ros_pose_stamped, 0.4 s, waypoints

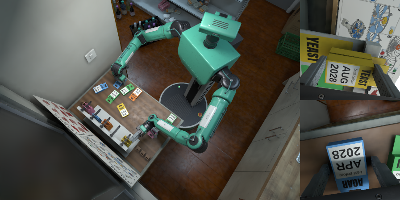R 562 -334 27, 0 0 -100, -32 95 0, 76. L 734 180 166, 98 18 -1, 1 0 100, 84. Base. Camera 745 407 1441, -20 -30 -93, -85 53 1
right_pose: {position: {x: 0.5620, y: -0.3342, z: 0.0267}, orientation: {x: -0.164, y: 0.986, z: 0.001, w: 0.001}}
right_gripper: {position: 0.0759}
left_pose: {position: {x: 0.7345, y: 0.1797, z: 0.1659}, orientation: {x: 0.453, y: 0.546, z: 0.543, w: 0.450}}
left_gripper: {position: 0.0839}
base: {forward: 0.0000, left: 0.0000, turn_left: 0.000}

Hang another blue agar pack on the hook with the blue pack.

right_pose: {position: {x: 0.5624, y: -0.3341, z: 0.0268}, orientation: {x: -0.164, y: 0.986, z: 0.000, w: 0.004}}
right_gripper: {position: 0.0529}
left_pose: {position: {x: 0.7334, y: 0.1795, z: 0.1649}, orientation: {x: 0.456, y: 0.549, z: 0.540, w: 0.447}}
left_gripper: {position: 0.0979}
base: {forward: 0.0001, left: 0.0005, turn_left: 0.000}
